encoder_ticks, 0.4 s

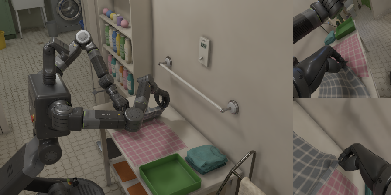R joints 88 20 -71 78 47 -79 43, 659 -71 860, 1 -9 -100, 98 18 0, 0, tips 15 43 123, 22 56 126, 4 54 125, -12 49 122, -28 51 109. L joints 133 16 -129 120 58 -12 60, 395 -71 861, 5 -14 -99, -30 94 -14, 0, tips 11 -52 119, 20 -45 123, 4 -59 128, -13 -48 122, -27 -50 109. Torso joints 183. Base. Camera -91 -1461 1841, 37 78 -50, 90 -44 -2
3054,2274,1235,2934,2587,1154,2535,0,15,43,123,22,56,126,4,54,125,-12,49,122,-28,51,109,3562,2234,583,3413,2708,1908,2728,0,11,-52,119,20,-45,123,4,-59,128,-13,-48,122,-27,-50,109,183,0,0,2048

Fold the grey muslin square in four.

3071,2205,1223,2906,2581,1136,2579,0,16,53,119,21,46,122,4,51,123,-12,49,122,-28,51,109,3641,2244,508,3445,2746,1989,2697,0,19,-68,111,20,-35,118,5,-45,121,-13,-48,122,-27,-50,109,184,0,0,2048
